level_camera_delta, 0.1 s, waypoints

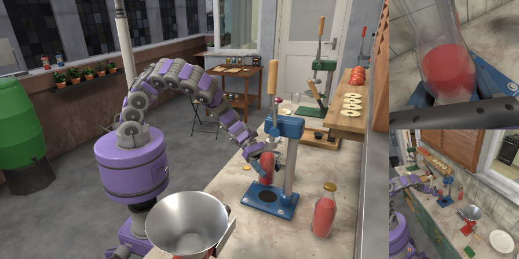R 256 590 803, 43 42 -80, -88 0 -48, 63. Base. Camera 1540, -3 44 90, 100 7 0

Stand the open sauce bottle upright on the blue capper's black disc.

R485505455500500500481 B500500500
